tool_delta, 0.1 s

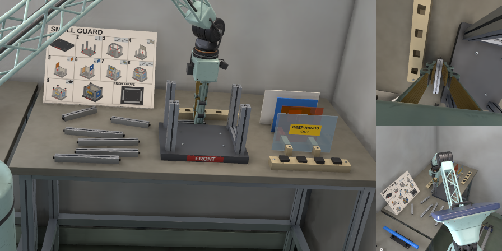R 118 850 1821, 0 100 0, 15 0 -99, 21. Base. Camera 888, 4 44 90, 100 -9 0

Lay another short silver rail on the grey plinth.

R500500500500500500479 B500500500
